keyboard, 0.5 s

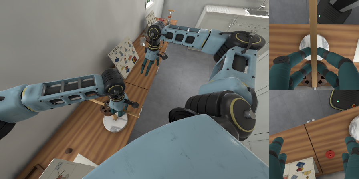R 103 403 467, 0 100 -1, -65 -1 -76, 112, tips 18 -66 131, 19 67 131, -19 66 131, -19 -66 131. L -69 442 188, 0 100 0, -40 0 -92, 6, tips 19 11 131, 19 -12 131, -19 -11 131, -19 12 131. Base. Camera 741, 0 81 58, 100 0 0

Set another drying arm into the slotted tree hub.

L> a3 f1 w2 k1 e1 l2 x6
